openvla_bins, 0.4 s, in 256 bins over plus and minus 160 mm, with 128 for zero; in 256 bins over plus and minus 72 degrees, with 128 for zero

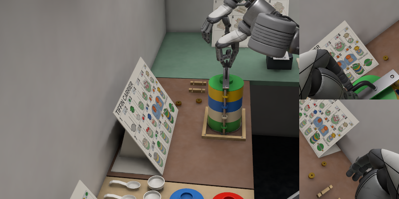R 303 -276 1699, 7 85 53, -97 18 -17, 71, tips 12 8 134, 25 95 135, 7 95 135, -11 95 131. L 294 -135 1442, 8 87 48, 98 1 -18, 0, tips 17 -42 135, 18 -59 135, 7 -48 73, -11 -45 65. Base. Camera 950, -7 -85 -53

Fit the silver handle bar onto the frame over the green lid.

128 128 128 128 128 128 175 128 128 128 128 128 128 128 128 128 128 128 128 128 132 131 128 128 128 0 128 129 128 128 128 128 128 128 128 128 128 128 128 128 128
